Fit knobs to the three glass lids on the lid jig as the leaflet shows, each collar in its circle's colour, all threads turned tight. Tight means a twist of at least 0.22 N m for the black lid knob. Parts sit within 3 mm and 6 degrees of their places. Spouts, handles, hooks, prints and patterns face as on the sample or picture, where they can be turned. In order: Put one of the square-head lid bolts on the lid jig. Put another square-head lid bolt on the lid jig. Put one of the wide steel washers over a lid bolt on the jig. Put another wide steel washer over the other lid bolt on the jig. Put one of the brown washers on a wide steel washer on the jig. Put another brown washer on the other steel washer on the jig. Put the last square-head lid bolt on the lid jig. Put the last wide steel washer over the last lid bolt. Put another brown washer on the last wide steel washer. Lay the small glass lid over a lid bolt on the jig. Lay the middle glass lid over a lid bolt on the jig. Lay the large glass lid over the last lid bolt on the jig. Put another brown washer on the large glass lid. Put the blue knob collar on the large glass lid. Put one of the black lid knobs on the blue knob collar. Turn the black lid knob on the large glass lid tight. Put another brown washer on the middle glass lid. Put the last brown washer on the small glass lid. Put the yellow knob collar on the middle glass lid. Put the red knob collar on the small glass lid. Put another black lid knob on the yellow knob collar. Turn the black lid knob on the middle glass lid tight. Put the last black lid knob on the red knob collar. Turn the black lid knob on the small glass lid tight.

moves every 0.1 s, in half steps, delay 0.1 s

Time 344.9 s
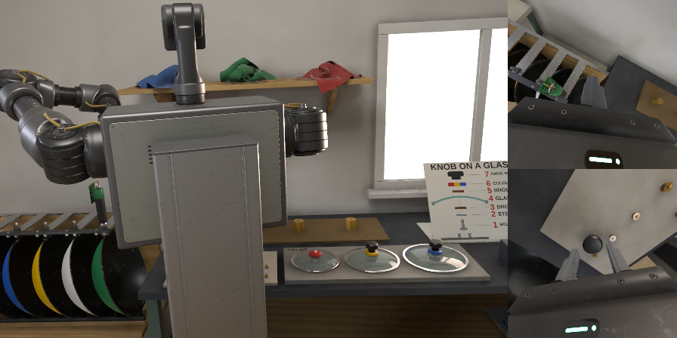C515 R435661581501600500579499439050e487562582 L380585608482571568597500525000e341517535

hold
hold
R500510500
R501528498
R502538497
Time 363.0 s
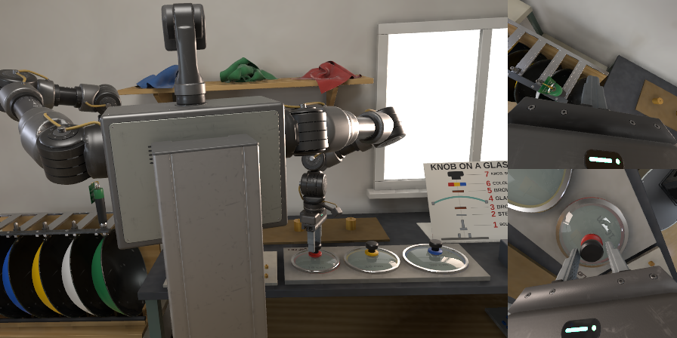C515 R542658574500600500461500408048e593557563 L380585608482571568597500525000e341517535

R501500498500382500500
R500500500500382500500e498494503
R500500500500384500500
R500500500500384500500
R500500500500382500500
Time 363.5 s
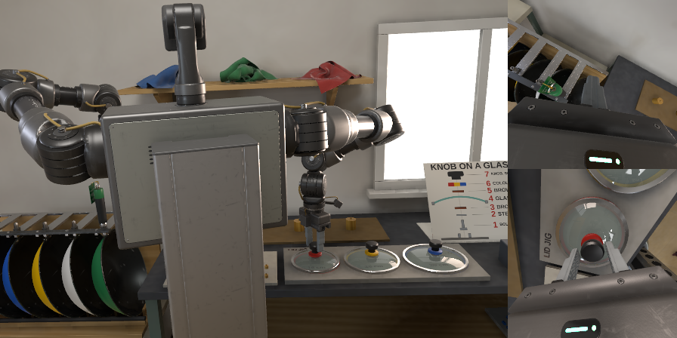C515 R542658574500600500557500418048e592556564 L380585608482571568597500525000e341517535

R500498500500382500500e498492503
R500498500500384500500
R500500500500384500500
R500500500499382502500
R500500500499382502500e499492502
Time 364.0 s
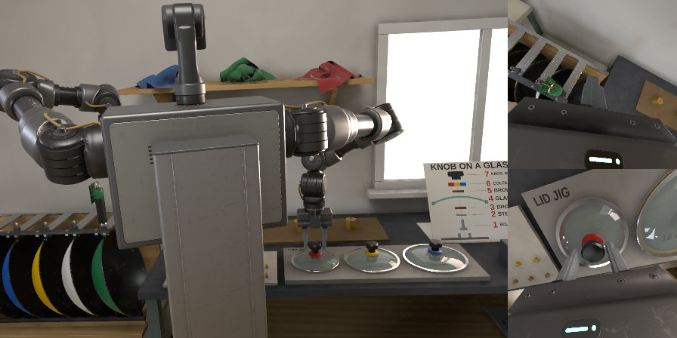C515 R542658574501600500600499504048e592555565 L380585608482571568597500525000e341517535

R500500500500382500500
R500500500500384500500
R500500500500384500500
R500500500500384500500
R501500498500382500500e501492503
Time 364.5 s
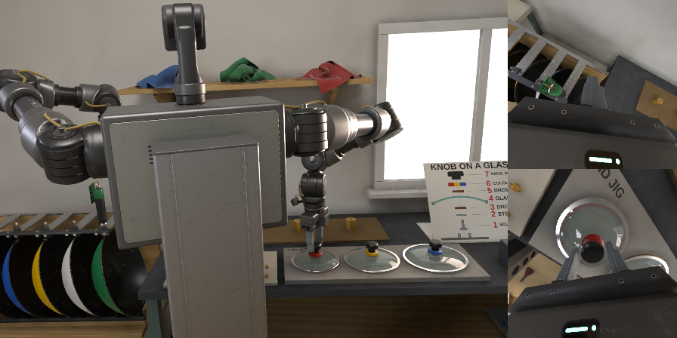C515 R542658574500600500542500591048e592554565 L380585608482571568597500525000e341517535

R499500497500382500500
R498498499500382500500
R500498500500382500500
R500500500500384500500e498492503
R500500500500408500500
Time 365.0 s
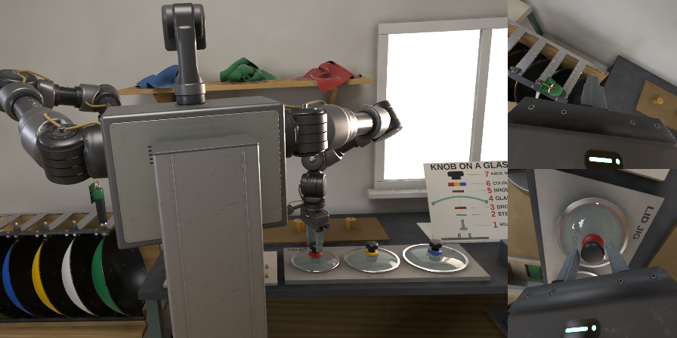C515 R542658574500600500454500589048e591553566 L380585608482571568597500525000e341517535

R500500500500450500500
hold
hold
hold
R500500500500508500460
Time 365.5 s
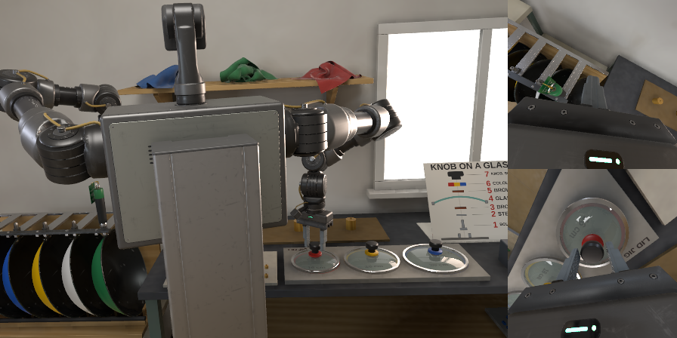C515 R542658574500600500422500562048e591552566 L380585608482571568597500525000e341517535

R500500500500522500460
R500500500500556500460
R500500500500592500460
R500500500500612500500
R500500500500616500500e503500499
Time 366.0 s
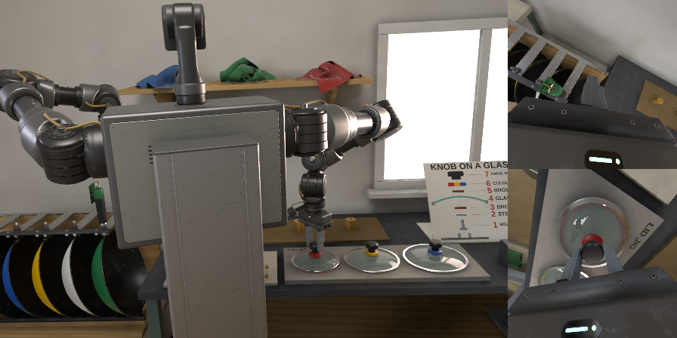C515 R542658574500600500448500585038e591553566 L380585608482571568597500525000e341517535

R500500500500618500500
R498500499500618500500
R498500499500618500500
R498500499500618500500e503502499
R498500499500618500500
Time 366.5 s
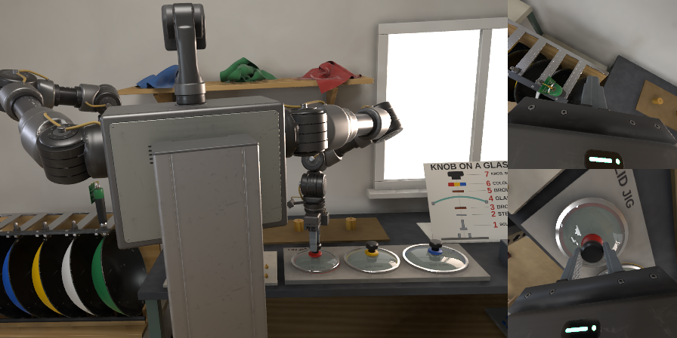C515 R542658574501600500543500590038e592554565 L380585608482571568597500525000e341517535

R498500499500618500500
R498500499500616500500
R498500499501616503500e503502495
R498500499501618503500
R498500499502616501500
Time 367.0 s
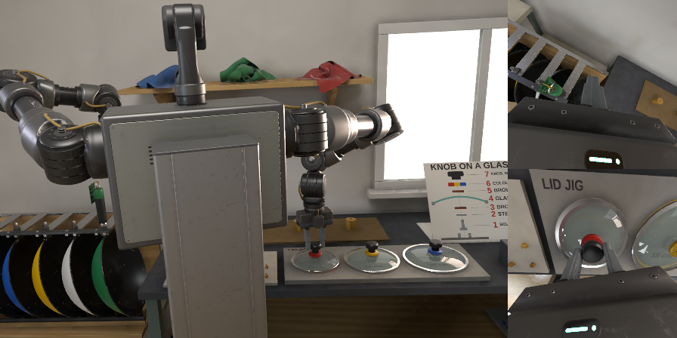C515 R542658574501600500599499512038e592555565 L380585608482571568597500524000e341517535

R498500499500616500500
R498500499500618500500e503500499
R498500499499618502500
R498500499500616500500
R498500499500616500500
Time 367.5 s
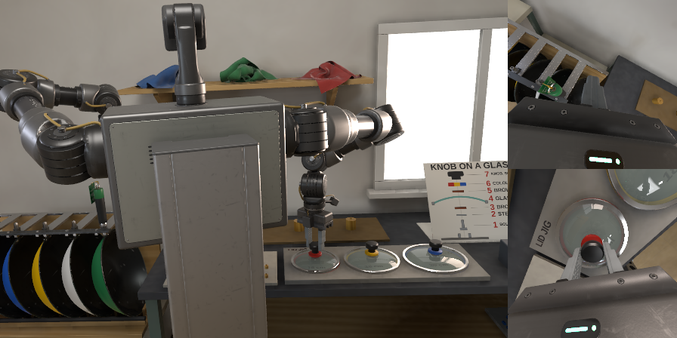C515 R542658574501600500564499423038e593556564 L380585608482571568597500525000e341517535

R497500501502616501500e501502498
R497500501502618501500
R497500501502618501500
R497500501502616501500
R497500501502618501500e501502498
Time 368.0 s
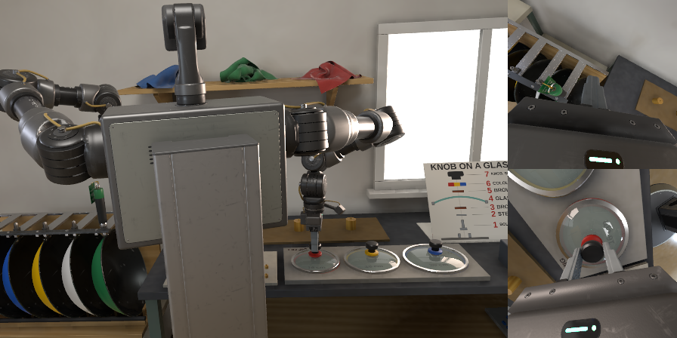C515 R542658574501600500470500405038e593557564 L380585608482571568597500525000e341517535

R497500501500616500500
R499500502500618500500
R499500502502618501500
R500500500502608501500e506502494
R500500500502572501500
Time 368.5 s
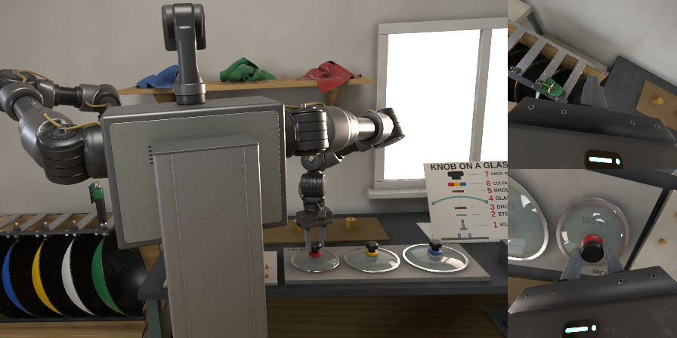C515 R542658574501600499403501474038e593558563 L380585608482571568597500525000e341517535

hold
R500500500500506500500
hold
hold
R499500502500494500510
R500500500500482500500
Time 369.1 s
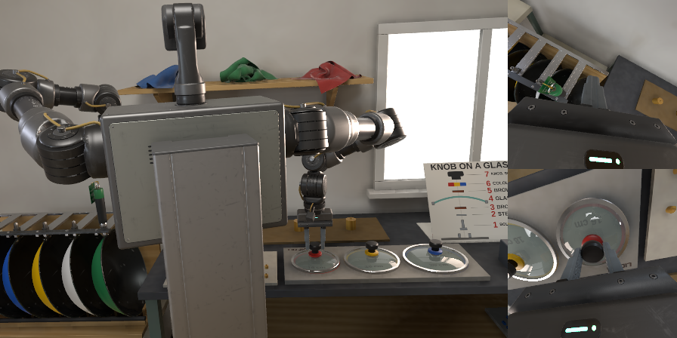C515 R542658574500600500400500506038e594558563 L380585608482571568597500525000e341517535

R500500500500446500500
R500500500500410500500
R500500500500388500500e498494503
R498500499500382500500
R498500499500384500500
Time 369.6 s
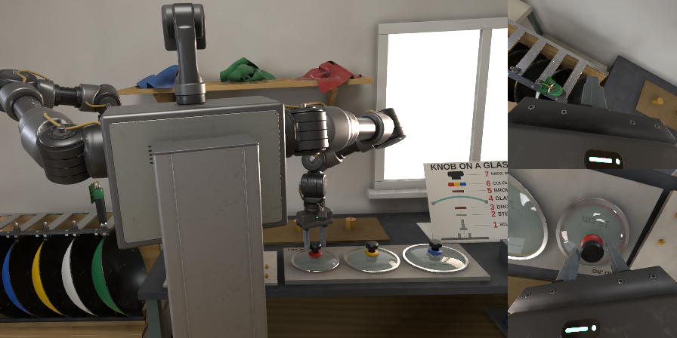C515 R542658574500600500411500454048e593558563 L380585608482571568597500525000e341517535

R501500498500384500500
R500500500500384500500e498494503
R500500500500384500500
R500500500500382500500
R501500498500382500500e499494502
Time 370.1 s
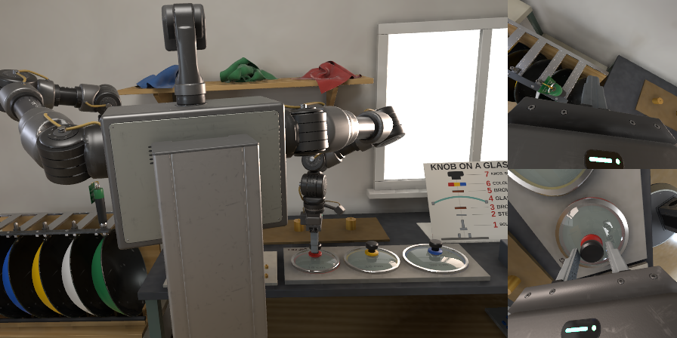C515 R542658574500600500490500400048e593557564 L380585608482571568597500525000e341517535

R500500500500382500500
R500498500500384500500
R500498500500382500500
R500500500500384500500e499496502
R500500500500384500500
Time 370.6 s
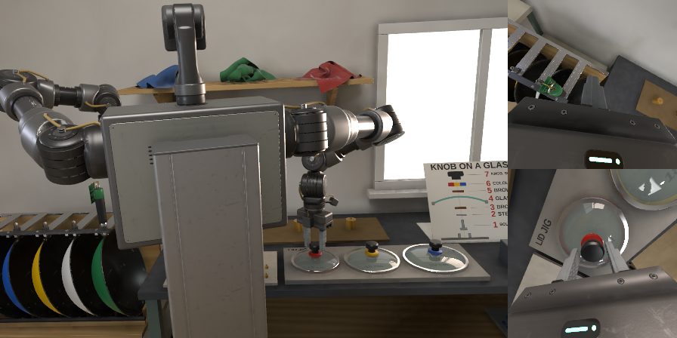C515 R542658574500600500579500438048e593556564 L380585608482571568597500525000e341517535

R500500500500384500500
R500500500500384500500e495494504
R500500500500384500500
R500500500500384500500
R500500500500382500500
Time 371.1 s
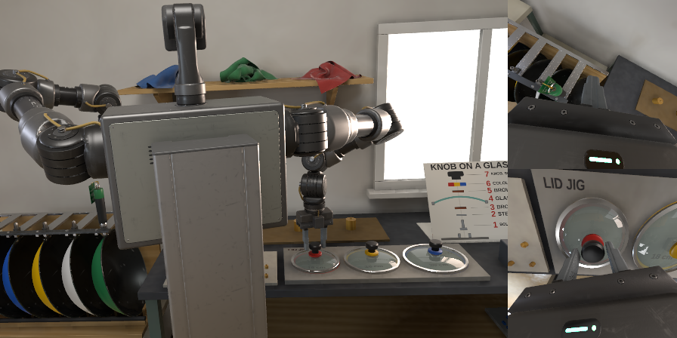C515 R542658574500600500595500533048e592555565 L380585608482571568597500525000e341517535

R500500500500384500500e497490505
R500498500500382500500
R500498500500382500500
R499500497498384499500
R500500500498382499500
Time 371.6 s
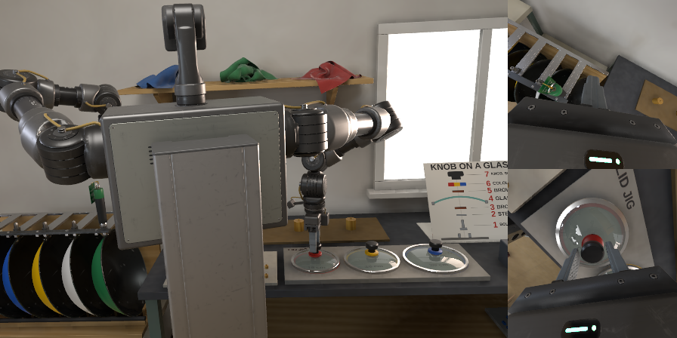C515 R542658574500600500513500599048e592554566 L380585608482571568597500525000e341517535

R500500500500382500500e499496502
R500500500499382502500
R501500498499390502500
R500500500500428500500
R500500500500468500500e495494504
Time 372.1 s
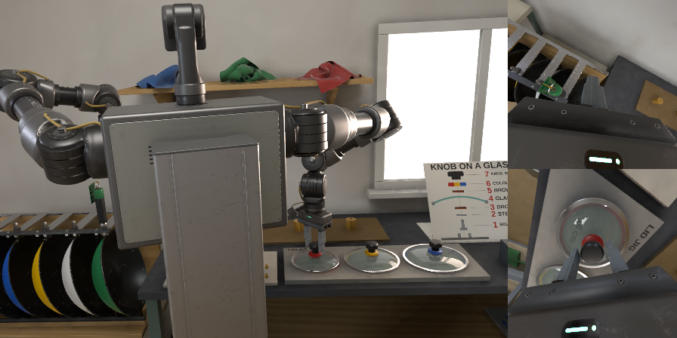C515 R542658574500600500431500573048e591553566 L380585608482571568597500525000e341517535

hold
hold
hold
R500498500500508500460
R500498500500522500460
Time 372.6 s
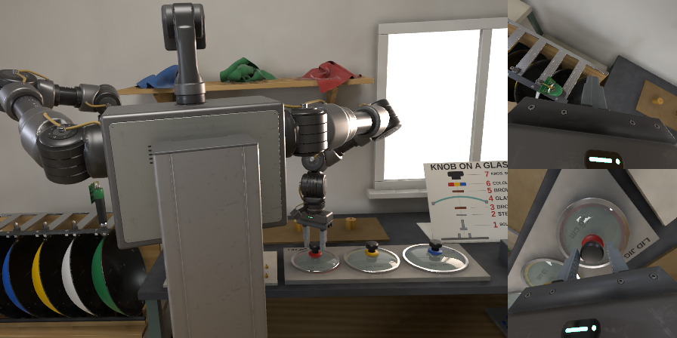C515 R542658574500600500422500562048e591553566 L380585608482571568597500525000e341517535

R500500500500558500460
R500500500500592500460
R500500500501612498500
R500500500501616498500e500504500
R500500500500618500500
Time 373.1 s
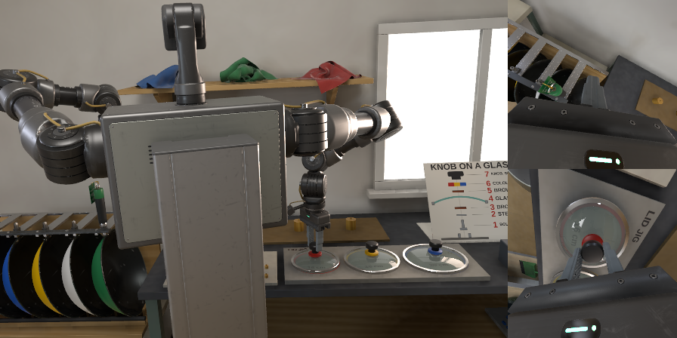C515 R542658574500600500475500597038e591554566 L380585608482571568597500525000e341517535

R500500500500618500500
R498500499500618500500e500502500
R498502499500616500500
R498502499500618500500
R498500499500616500500
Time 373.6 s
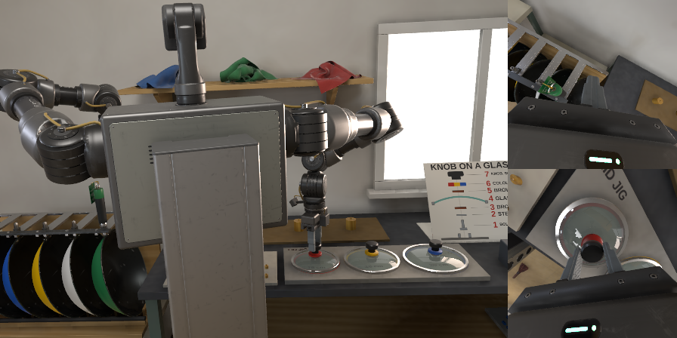C515 R542658574500600500561500579038e592554565 L380585608482571568597500525000e341517535

R498500499500616500500e503500499
R498502499500616500500
R498502499500616500500
R498502499502618501500
R498502499502618501500e505504496
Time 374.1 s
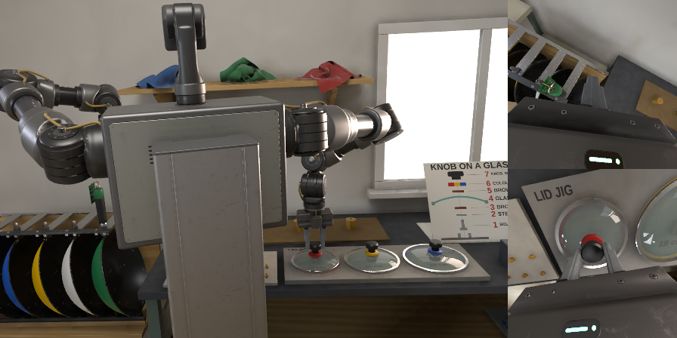C515 R542658574501600500600499492038e592556565 L380585608482571568597500525000e341517535

R498502499501616503500
R498502499499618502500
R498502499499618502500
R498502499500618500500e503502499
R497502501500616500500
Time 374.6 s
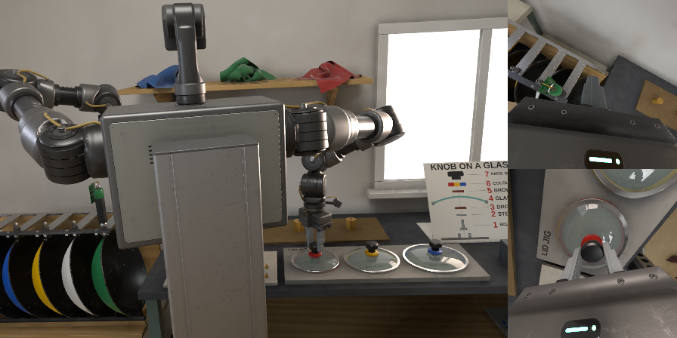C515 R542658574501600500546500411038e593557564 L380585608482571568597500525000e341517535

R497502501500618500500
R497502501502618501500
R497502501502616501500e508502495
R497502501502616501500
R497502501502618501500
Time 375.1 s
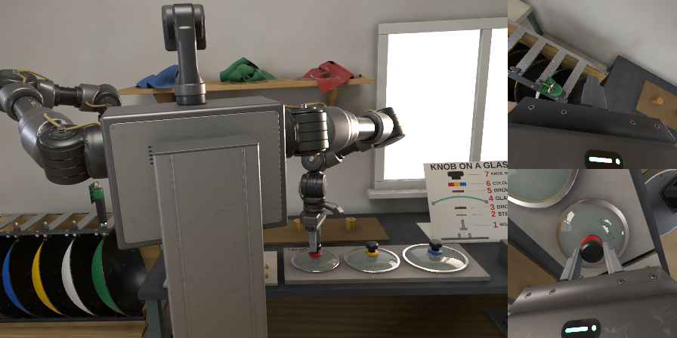C515 R542658574501600500451500413038e593558564 L380585608482571568597500524000e341517535

R497502501502618501500e501502498
R499502502502616501500
R499502502500608500500
R499502502500574500500
R500502500502532501500
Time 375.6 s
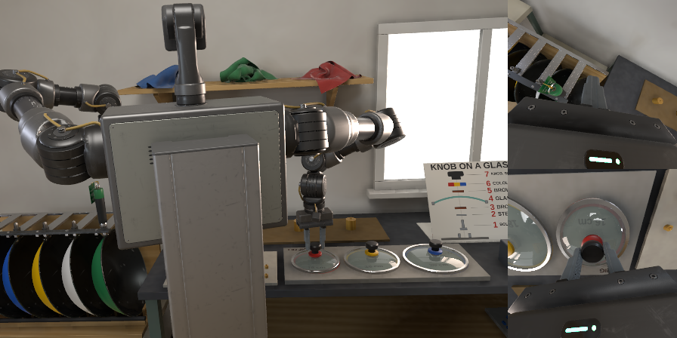C515 R542658574501600499400501500038e593559563 L380585608482571568597500525000e341517535

hold
hold
hold
R499502502500494500510
R499502502500482500500
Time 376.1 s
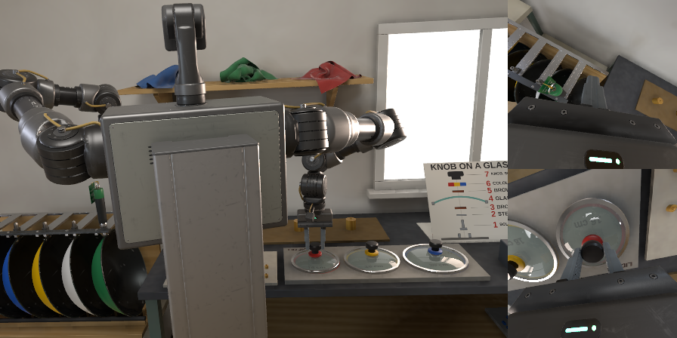C515 R542658574500600500400500507038e594559563 L380585608482571568597500525000e341517535

R499502502500444500500
R500502500500408500500e498494503
R500500500500386500500
R500498500500384500500
R501498498500384500500
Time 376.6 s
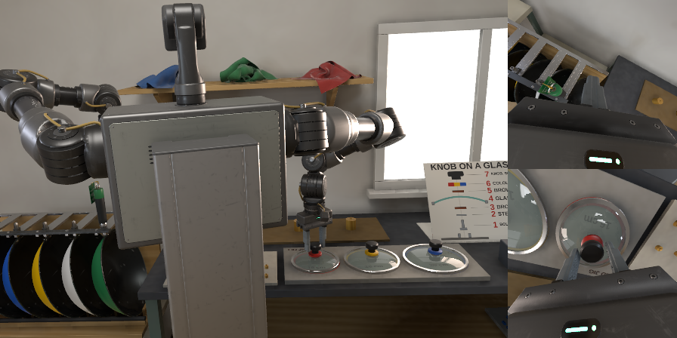C515 R542658574500600500416500446048e593558563 L380585608482571568597500525000e341517535

R501500498500382500500e496496502
R500500500500382500500
R499500502500382500500
R500500500500384500500e495494504
R501500498500382500500
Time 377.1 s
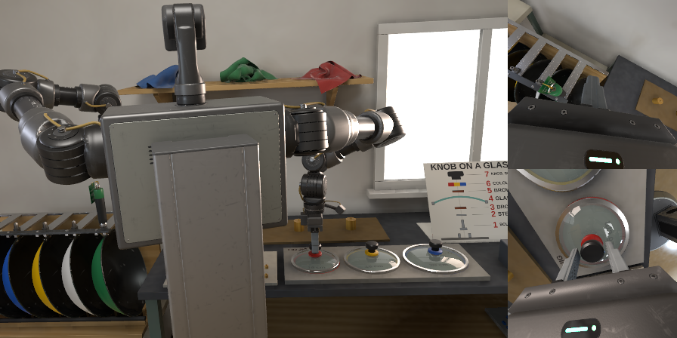C515 R542658574500600500499500400048e593557563 L380585608482571568597500525000e341517535

R500500500500382500500
R500500500500382500500
R500500500500382500500
R500500500500380500500e497490505
R500500500500382500500
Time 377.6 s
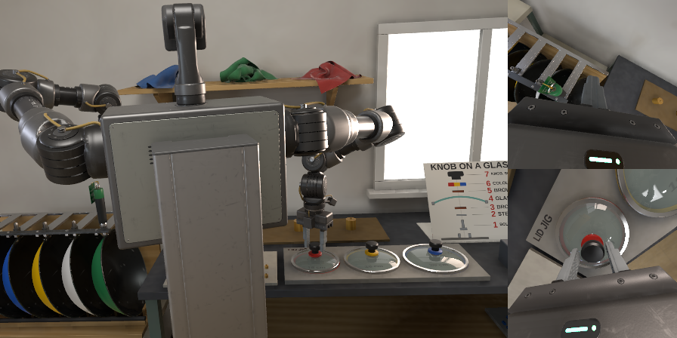C515 R542658574500600500584500446048e593557564 L380585608482571568597500525000e341517535

R500498500500382500500
R499500497500382500500
R501500498500384500500
R501500498500382500500e495494504
R500500500500382500500
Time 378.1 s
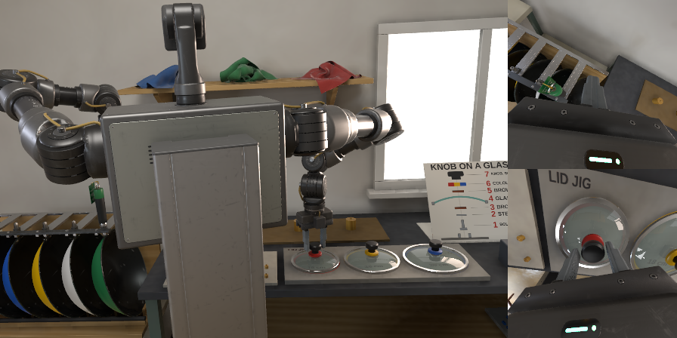C515 R542658574500600500591500542048e592556565 L380585608482571568597500525000e341517535

R497498501500382500500
R500500500500382500500
R500500500500382500500e499496502
R500500500500382500500
R500498500500384500500e495492504
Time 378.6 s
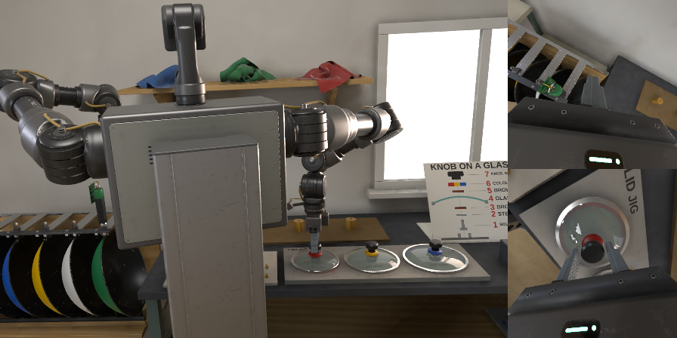C515 R542658574500600500512500599048e592555565 L380585608482571568597500525000e341517535

R500500500498384499500
R500500500500382500500
R500500500499390502500e499492502
R501500498499426502500
hold
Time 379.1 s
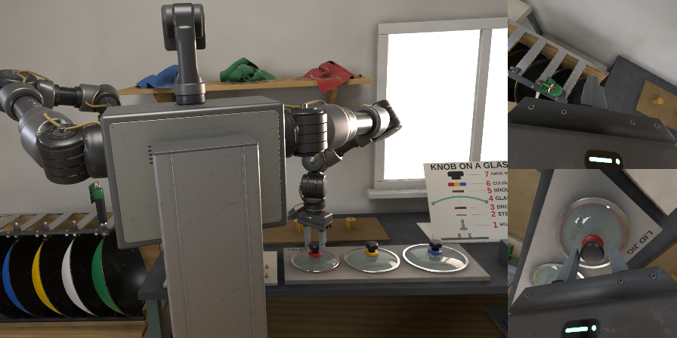C515 R542658574500600500425500566048e591553566 L380585608482571568597500525000e341517535

hold
hold
R500500500501508498460
R500500500501522498460
R500500500500554500460
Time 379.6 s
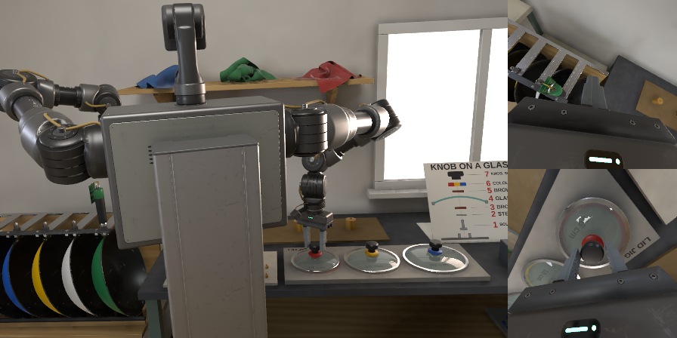C515 R542658574500600500425500566039e591553567 L380585608482571568597500525000e341517535

R500500500500588500490
R500500500500608500490
R500500500500612500490
R500500500500612500500e500500500
R498500499500610500500
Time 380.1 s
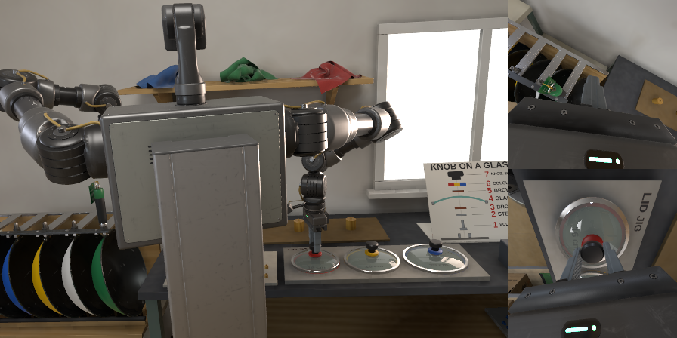C515 R542658574500600500491500600038e592554566 L380585608482571568597500525000e341517535

R498500499500612500500
R498500499500612500500
R498500499500612500500
R498500499500612500500e503500499
R498500499500612500500
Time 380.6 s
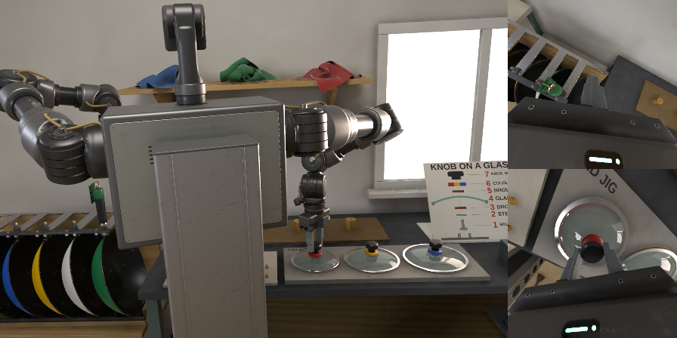C515 R542659574501600500576500564038e592555565 L380585608482571568597500525000e341517535

R498500499500612500500
R498500499500610500500
R498500499502612501500e504500498
R498500499502612501500
R498500499500612500500
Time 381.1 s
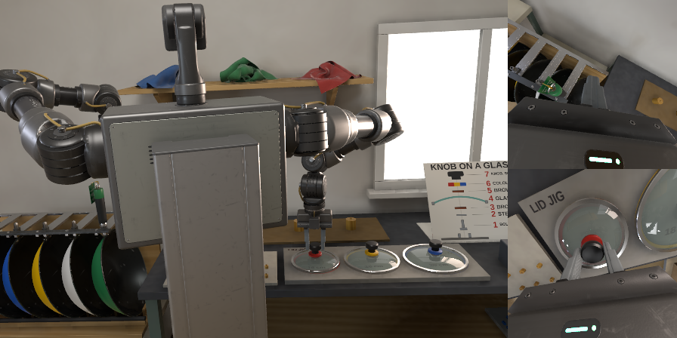C515 R542659574501600500597499474038e592556565 L380585608482571568597500525000e341517535

R498500499499610502500
R498500499499612502500
R498500499502612501500e502504497
R498500499502608501500
R497500501500588500500
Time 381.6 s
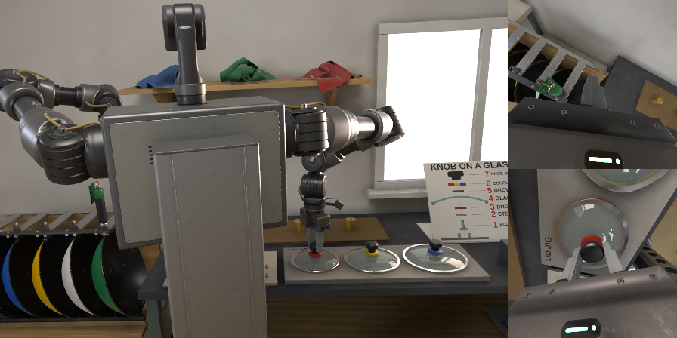C515 R542659574501600500535500406038e593557564 L380585608482571568597500525000e341517535

R497500501499566502500
R497500501500550500500
R497500501502546501500
R497500501502546501500e502494501
R497500501502548501500
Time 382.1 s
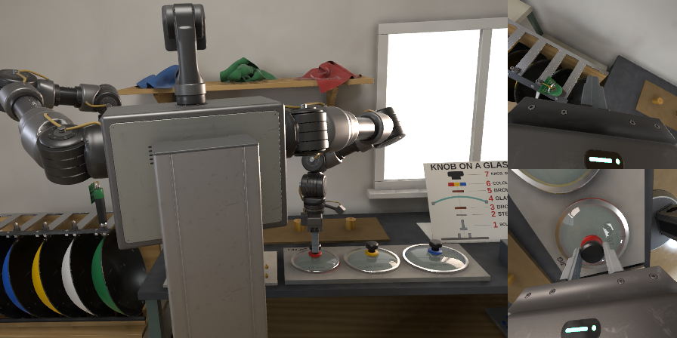C515 R542659574500600500483500402038e593558564 L380585608482571568597500525000e341517535

R497500501500548500500
R497500501500546500500
R497500501500546500500
R497500501500546500500
R497500501500536500500
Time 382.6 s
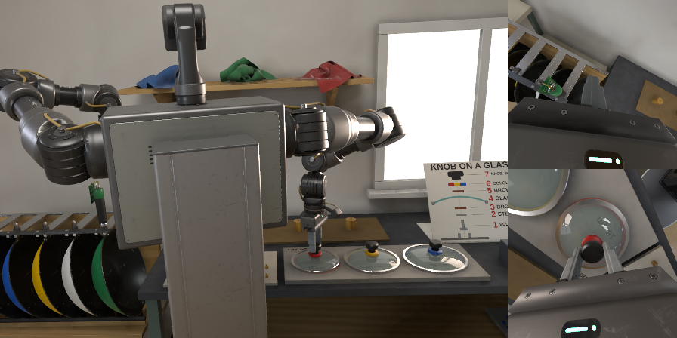C515 R542659574500600499443500418038e593558564 L380585608482571568597500525000e341517535

R497500501502526501500
R497500501502518501500
R497500501500518500500
R500500500500494500500
hold
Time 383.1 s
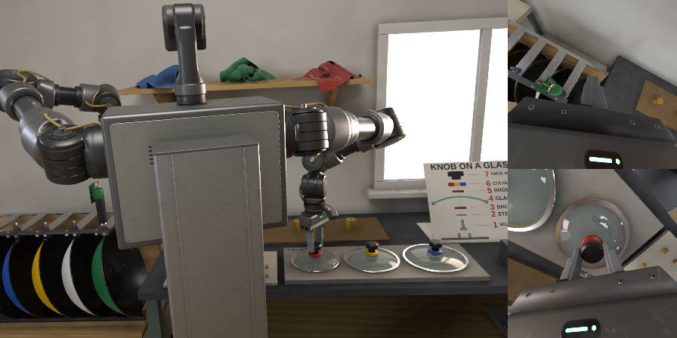C515 R542659574500600499431500428038e593558563 L380585608482571568597500525000e341517535

hold
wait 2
R500500500500500500536 L500500500500500500540
L500500500500500500540
L500500500500500500540
L500500500500500500540
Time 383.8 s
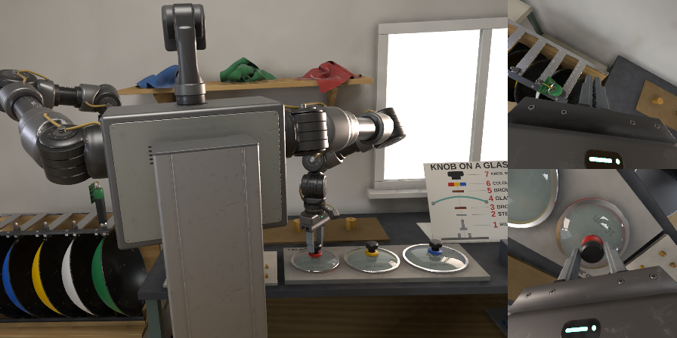C515 R542659574500600500435500424051e593558563 L380585608482571568597500525010e341517535

L500500500500500500540
L500500500500500500540
L500500500500500500529
hold
hold
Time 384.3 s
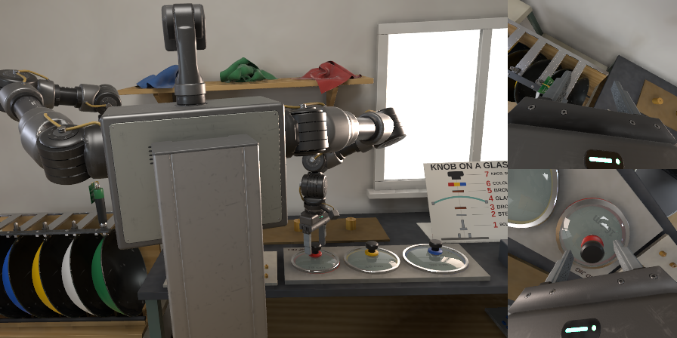C515 R542659574500600500435500424074e593558563 L380585608482571568597500525075e341517535

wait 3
R498496499
R498490499
R500482500
R500474500
R500462500
R499448502
